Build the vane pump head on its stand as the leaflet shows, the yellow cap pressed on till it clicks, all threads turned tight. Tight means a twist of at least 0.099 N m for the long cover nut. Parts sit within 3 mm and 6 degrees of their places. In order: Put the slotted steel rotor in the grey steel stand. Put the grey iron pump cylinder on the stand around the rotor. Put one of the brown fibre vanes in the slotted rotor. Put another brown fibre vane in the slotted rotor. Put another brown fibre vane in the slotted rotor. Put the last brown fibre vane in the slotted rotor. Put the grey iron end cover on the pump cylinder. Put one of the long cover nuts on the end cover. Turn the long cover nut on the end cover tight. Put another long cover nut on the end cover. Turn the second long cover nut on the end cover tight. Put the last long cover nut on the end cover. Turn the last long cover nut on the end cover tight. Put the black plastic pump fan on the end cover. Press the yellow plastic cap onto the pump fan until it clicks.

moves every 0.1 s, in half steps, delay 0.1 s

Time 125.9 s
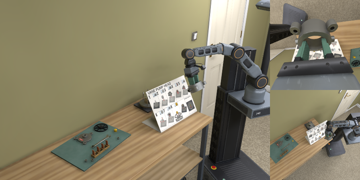C526 R595691662525595479436500423039e665647693

hold
B499500501
B498500503
B497500506
B496500509
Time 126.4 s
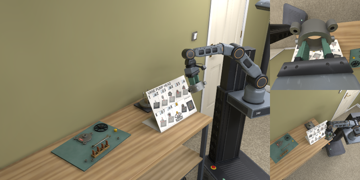C526 R595691662525595480437500423039e665647693

B495500511
B494500513
B493500514
B492500516
B492500517
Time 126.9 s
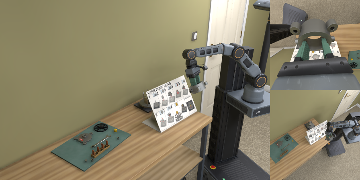C526 R596691660526595481440500420039e665647694

B491500517
B491500517
B491500517
B492500517
B493500515
